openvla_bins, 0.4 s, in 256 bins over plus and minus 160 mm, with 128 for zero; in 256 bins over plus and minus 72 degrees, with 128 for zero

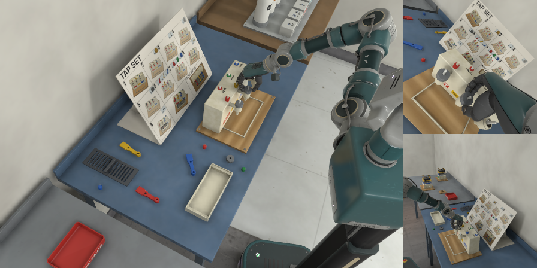R 196 -192 1481, -7 60 80, -97 -23 9, 29, tips 14 24 124, 24 68 125, 6 68 125, -9 42 57, -22 42 51. Base. Camera 2042, 7 -59 -80

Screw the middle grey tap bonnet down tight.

128 128 128 130 115 111 100 128 124 128 128 132 128 128 132 128 128 128 128 128 128 128 128 128 128
